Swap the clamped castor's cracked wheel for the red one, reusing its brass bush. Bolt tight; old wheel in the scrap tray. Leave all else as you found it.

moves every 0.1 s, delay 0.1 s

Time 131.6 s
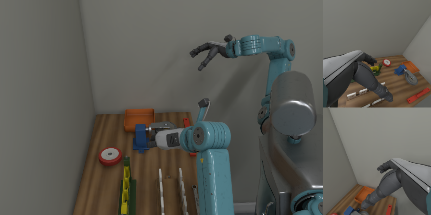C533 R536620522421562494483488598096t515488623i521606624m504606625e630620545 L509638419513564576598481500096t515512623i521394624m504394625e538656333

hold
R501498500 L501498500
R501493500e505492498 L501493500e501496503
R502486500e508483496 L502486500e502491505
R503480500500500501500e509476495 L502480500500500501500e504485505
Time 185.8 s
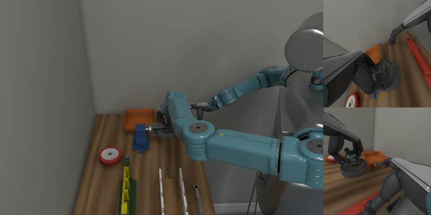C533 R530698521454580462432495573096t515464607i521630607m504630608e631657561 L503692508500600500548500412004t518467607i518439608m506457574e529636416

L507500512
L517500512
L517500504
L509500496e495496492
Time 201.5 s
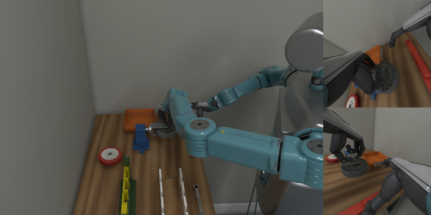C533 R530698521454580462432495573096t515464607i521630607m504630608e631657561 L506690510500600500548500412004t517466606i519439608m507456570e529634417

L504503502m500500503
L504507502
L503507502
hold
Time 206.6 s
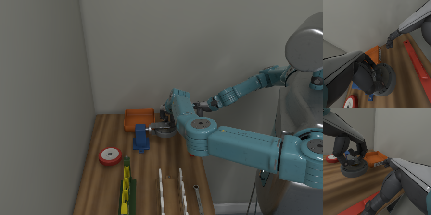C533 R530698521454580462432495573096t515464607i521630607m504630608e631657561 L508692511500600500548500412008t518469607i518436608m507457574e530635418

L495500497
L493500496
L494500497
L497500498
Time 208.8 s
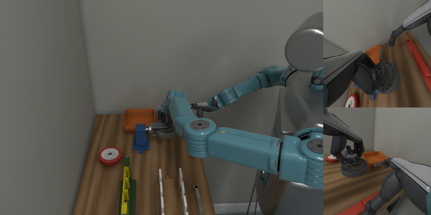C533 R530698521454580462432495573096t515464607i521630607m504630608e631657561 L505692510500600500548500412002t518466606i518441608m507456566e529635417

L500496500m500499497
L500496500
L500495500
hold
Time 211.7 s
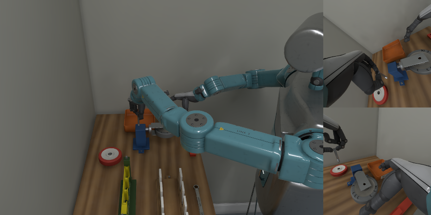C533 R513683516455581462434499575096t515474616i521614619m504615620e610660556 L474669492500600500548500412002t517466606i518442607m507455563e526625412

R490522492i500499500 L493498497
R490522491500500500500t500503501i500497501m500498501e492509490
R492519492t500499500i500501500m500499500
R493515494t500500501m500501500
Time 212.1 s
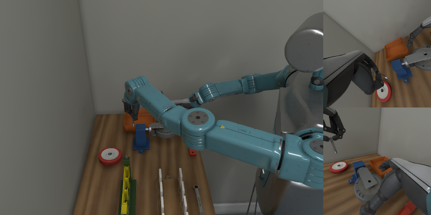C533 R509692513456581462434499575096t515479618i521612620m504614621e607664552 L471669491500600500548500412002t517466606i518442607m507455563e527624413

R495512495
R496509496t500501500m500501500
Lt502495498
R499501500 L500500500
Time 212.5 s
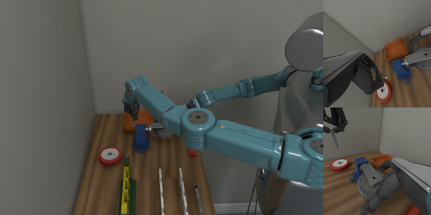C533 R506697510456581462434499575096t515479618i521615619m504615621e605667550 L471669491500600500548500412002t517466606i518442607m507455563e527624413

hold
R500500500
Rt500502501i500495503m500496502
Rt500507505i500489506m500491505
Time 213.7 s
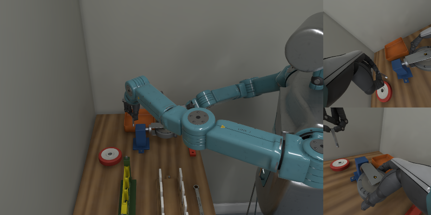C533 R506697511455581462434499575096t515487623i521599626m504599626e605667550 L471669491500600500548500412002t518466606i518442607m507455563e527624414

Rt500528504i499482502
Ri499481502m500491500
Rm500490500
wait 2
R500499504
R500499509
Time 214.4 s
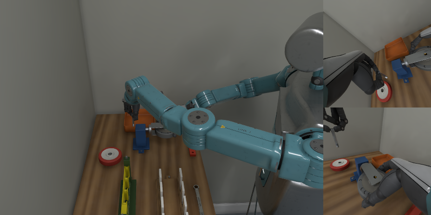C533 R506697511456581462434500575095t515490623i521600625m504599625e606666550 L471669491500600500548500412002t518466606i518442607m507455563e527624413

R500499514
R501499517
R501499518
R500499519
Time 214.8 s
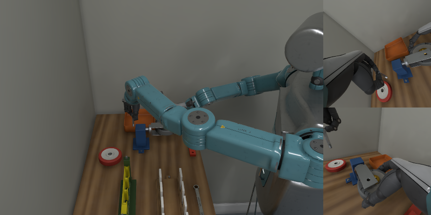C533 R507697518455581462434499575095t515490623i521600625m504599625e608664553 L471669491500600500548500412002t518466606i518442607m507455563e527624413

R500499522
R500498525
R498496526e506488509
R493494527e500488507
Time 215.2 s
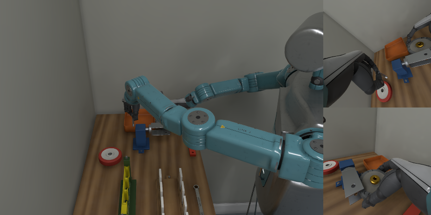C533 R506696528455581462434499575095t514490623i521600625m504599625e612661556 L471669491500600500548500412002t518466606i518442607m507455563e527624413

R479492527500501500500e488491502
R466491526500502500500e476494495
R457494525e467495489
R455499524501502500500e463496484
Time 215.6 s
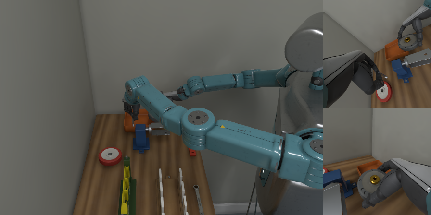C533 R493694539455581462435500576095t514490623i521600625m504599625e603658555 L471669491500600500548500412002t518466606i518442607m507455563e526624413

R459505521501503500500e464498481
R466510517500504500500e469499481
R478512512e479500485
R488510507501502501500e488501490
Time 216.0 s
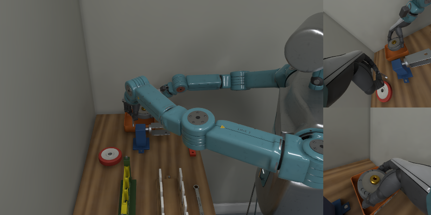C533 R479697547454581464438500579095t514490623i521600625m504599625e590657547 L471669491500600500548500412002t518466606i518442607m507455563e526624413

R495506503
hold
hold
hold
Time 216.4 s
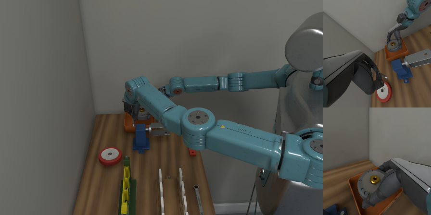C533 R477699548453581465439499579095t514490623i521600625m504599625e588657546 L471669491500600500548500412002t518466606i518442607m507455563e527624413

hold
R500508500
R499518501
R499521501
R499518500
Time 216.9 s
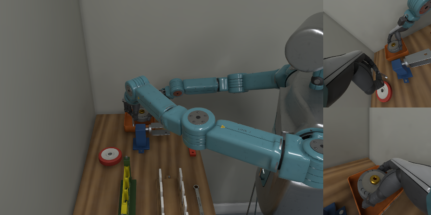C533 R477704548453581465439499579095t514490623i521600625m504599625e588659544 L471669491500600500548500412002t518466606i518442607m507455563e527624413

R500516500t502526503
R501514500
R501510500
R500507500
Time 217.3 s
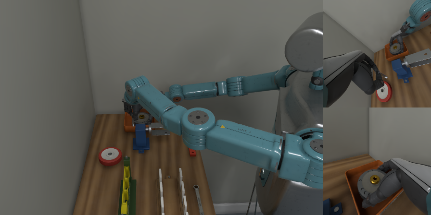C533 R477711548453581465439499579094t515490623i521600625m504599625e587661542 L471669491500600500548500412002t518466606i518442607m507455563e527624413

hold
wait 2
R500500500t501512503i500490502m500495501
Rt499500500i500499500m500500501
Rt500499500i500501500m500501500
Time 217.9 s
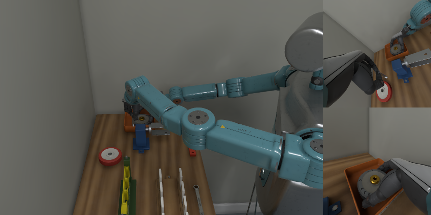C533 R477712548453581465439498579096t514488623i521600625m504600626e587662541 L471669491500600500548500412002t518466606i518442607m507455563e527624413

Ri500502500m500502500
Rt501500500i500502500m500502499
Rt500499500i500502500m500503500
Rt501495498i500506498m500508499
Rm500507499
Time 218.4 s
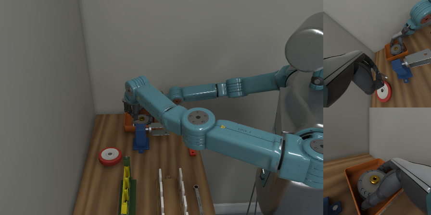C533 R477712548453581465439499579096t514486622i521604625m504603625e587662541 L471669491500600500548500412002t518466606i518442607m507455563e527624413

Rt501499499
Rt500501500m500501499
hold
hold
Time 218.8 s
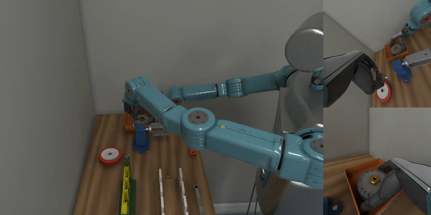C533 R477712548453581465439499579096t515485621i521609623m504609624e587662541 L471669491500600500548500412002t518466606i518442607m507455563e527624413

R500493500
R500486500
R500482500
R500481500
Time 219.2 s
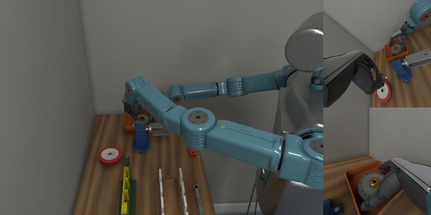C533 R477707548453581465439499579096t515485621i521609623m504609624e587660543 L471669491500600500548500412002t518466606i518442607m507455563e527624413

R500479500
R500478500
R500482499
R500488499
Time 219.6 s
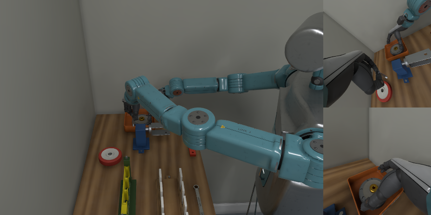C533 R477699548453581465439499579096t515485621i521609623m504609624e588658545 L472669491500600500548500412002t518466606i518442607m507455563e527624413

R500494500
hold
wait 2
Rm500499500
Rt500501501i498499501m500485500
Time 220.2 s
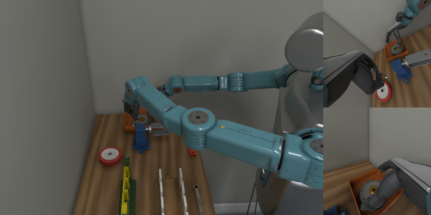C533 R477697548453581465439499579096t515485621i521609623m504609624e588657546 L471669491500600500548500412002t518466606i518442607m507455563e527624413

Rt500502501i496498501m500454488
Rt500503501i495497501m501441465
Rm502457456
Rm502481465
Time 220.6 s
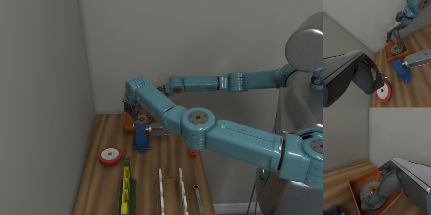C533 R477697548453581465439499579075t515488623i516606624m505549592e588657546 L471669491500600500548500412002t518466606i518442607m507455563e527624413

Rm501495484
Rm501498493
hold
hold
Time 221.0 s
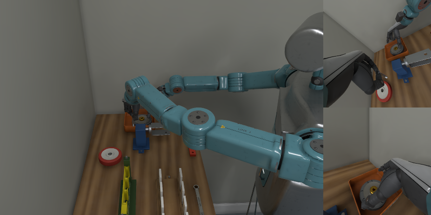C533 R477697548453581465439499579072t515488623i516606624m507543574e588657546 L471669491500600500548500412002t518466606i518442607m507455563e527624413

hold
R500500500502498497500t500510502i500496501e497493501
R499500500505496495500t500515502i500491502
R499500500509494492500t500516498i500489501
R499502499511492490500t500513492i500487497
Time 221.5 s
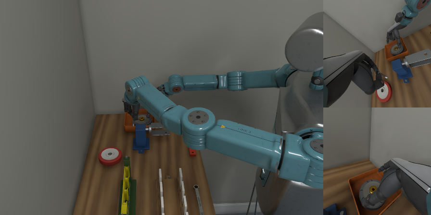C533 R477698548458585468436498577057t515499624i516599625m507543574e586654545 L471669491500600500548500412002t518466606i518442607m507455563e527624414

R498501498512491490500t500511485i499488492
R499501498512491489500t501510485i500488485
R499501498512492489500t501510490i501489486
R499502498512492489500t500505496i501491491
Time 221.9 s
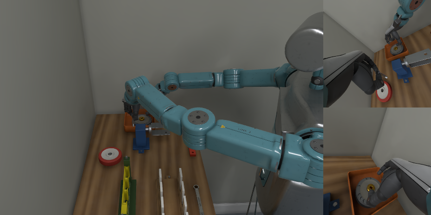C533 R477699548476595479426496567033t516514609i515581614m507543574e580650542 L471669491500600500548500412002t518466606i518442607m507455563e527624414

R499502498513491489500t500503498i500497496
R499502499512491490500t500502499i500498499
R499502499510493491500t500503499i500497499
R499501499508495493500t500501500i500499500
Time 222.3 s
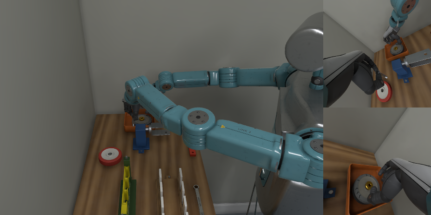C533 R477700548493600494418497557025t516519606i516575608m507543574e574646537 L471669491500600500548500412002t518466606i518442607m507455563e527624414

R499501499505497496500t500503500i500496499m500500499
R499500500503498498500t500499500i500501500m499500500
Ri500501500
Rm500500501
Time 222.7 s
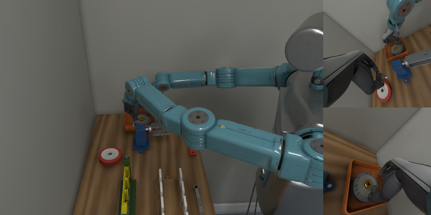C533 R477700548499600501415498553022t516521606i517573607m506543574e572645535 L471669491500600500548500412002t518466606i518442607m507455563e527624414

hold
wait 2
R500510500
R500519500
R500520499
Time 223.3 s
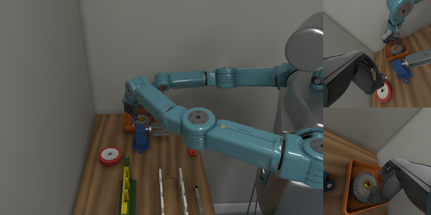C533 R477703548499600501415498553024t516520606i517574607m506543574e571647533 L472669491500600500548500412002t518466606i518442607m507455563e527624414

R499517499
R500513499
R500509500
R500507500
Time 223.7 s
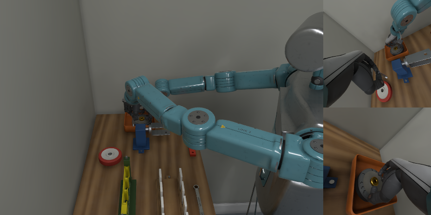C533 R477709548499600501415498553024t516520606i517574607m506543574e571649531 L471669491500600500548500412002t518466606i518442607m507455563e527624414

R500507500
R500505500
hold
hold
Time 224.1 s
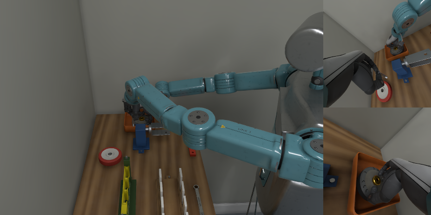C533 R477711548499600501415498553024t516520606i517574607m506543574e570650530 L472669491499600500548500412002t518466606i518442607m507455563e527624414

Rt501504501i500496501
hold
Ri501495500
R500502500500500499500t501503500i501495500
Rt501503500i501494500
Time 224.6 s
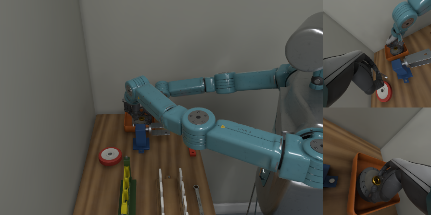C533 R477711548499600501415498553019t517523607i517571608m506543574e570649530 L472669491500600500548500412002t518466606i518442607m507455563e527624414

hold
Rt500503500i500495500
Rt500498500i501494500
hold
